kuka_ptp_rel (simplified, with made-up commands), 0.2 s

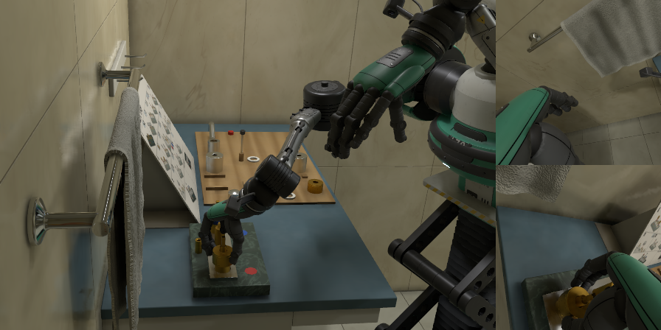R joints 92 2 -92 50 51 -97 111, 649 -71 74, 0 -1 -100, 45 -89 1, 38, tips 14 19 125, 23 71 125, 6 73 125, -10 43 56, -22 42 51. L joints 99 40 -46 93 62 -108 37, 561 207 402, 0 0 -100, -100 0 0, 96, tips 15 12 123, 21 -106 124, 4 -106 125, -13 -107 122, -28 -104 102. Torso joints 213. Base. Camera 1053 780 669, -43 -81 -39, -89 45 5

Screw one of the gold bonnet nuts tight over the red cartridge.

R: PTP_REL {A1 0.65, A2 8.79, A3 -1.13, A4 13.93, A5 -1.94, A6 8.22, A7 -11.01}
R: GRIP(43.4)
R: SET_thumb({thumb_x 0.1, thumb_y -3.5, thumb_z 0.3})
R: SET_index({index_x 0.1, index_y 3.7, index_z 0.1})
R: SET_middle({middle_x 0.0, middle_y 3.8, middle_z 0.2})
L: PTP_REL {A1 0.04, A2 0.01, A3 0.02, A4 -0.05, A5 0.01, A6 -0.01, A7 -0.04}
